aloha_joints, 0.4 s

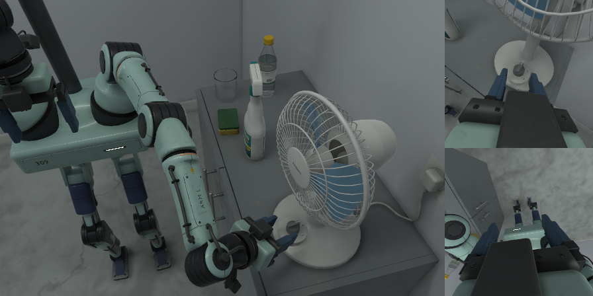R joints -44 19 3 89 -19 84 50, 295 39 327, 0 0 -100, 0 -100 0, 94. L joints 11 70 2 34 -76 98 121, 480 459 80, -40 77 -50, 89 46 0, 48. Torso joints 328. Camera 833 274 747, -68 13 -72, 23 97 -4
[0.189, 1.228, 0.038, 0.591, -1.322, 1.703, 2.104, 0.51, -0.770, 0.327, 0.051, 1.559, -0.323, 1.462, 0.872, 1.00, 0.328]

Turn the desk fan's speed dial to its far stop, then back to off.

[0.259, 1.245, 0.021, 0.576, -1.314, 1.651, 2.108, 0.51, -0.770, 0.327, 0.051, 1.559, -0.323, 1.462, 0.872, 1.00, 0.328]
